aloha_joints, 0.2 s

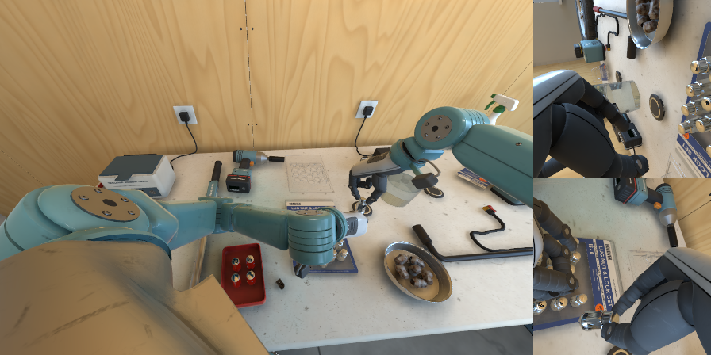R joints 106 -4 -92 55 104 -69 -32, 558 93 180, 4 -23 -97, 3 97 -23, 3, tips 15 34 124, 16 60 125, 7 44 64. L joints 46 26 -57 137 -6 -100 -5, 485 121 146, 57 50 -65, -66 75 0, 20, tips 15 -23 125, 15 -71 126, 6 -45 71. Torso joints 214. Base. Head 45 43. Camera 167 59 533, 52 52 -68, 71 -71 0
[0.809, 0.447, -0.997, 2.391, -0.109, -1.744, -0.095, 0.21, 0.015, -0.023, 0.125, 0.015, -0.071, 0.126, 0.006, -0.045, 0.071, 1.847, -0.077, -1.597, 0.954, 1.817, -1.199, -0.561, 0.03, 0.015, 0.034, 0.124, 0.016, 0.060, 0.125, 0.007, 0.044, 0.064, 0.214, 0.000, 0.000, 0.000, 0.784, 0.749]

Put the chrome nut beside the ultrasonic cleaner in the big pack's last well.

[0.729, 0.573, -0.825, 2.425, 0.028, -1.722, -0.023, 0.23, 0.015, -0.022, 0.125, 0.015, -0.072, 0.126, 0.006, -0.045, 0.072, 1.837, -0.057, -1.607, 1.009, 1.787, -1.132, -0.547, 0.00, 0.017, 0.048, 0.119, 0.018, 0.046, 0.119, 0.007, 0.045, 0.063, 0.215, 0.000, 0.000, 0.000, 0.784, 0.749]
